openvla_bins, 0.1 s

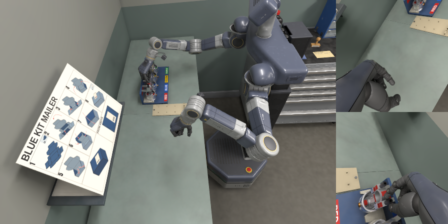R -128 -209 1386, 9 63 77, -72 57 -39, 0, tips 5 38 124, 27 54 125, 6 43 73, -10 40 64, -22 40 59. L 79 101 993, 32 69 65, 84 11 -53, 12, tips 15 -27 124, 15 -65 125, 7 -43 74, -10 -40 66, -22 -39 60. Base. Camera 1074, -9 -63 -77

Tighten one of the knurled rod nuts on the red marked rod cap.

128 128 128 128 128 128 0 129 128 128 128 128 128 128 128 128 128 128 128 128 128 128 128 128 128 128 128 128 31 128 128 128 128 128 128 128 128 128 128 128 128 128 128 128 128 128 128
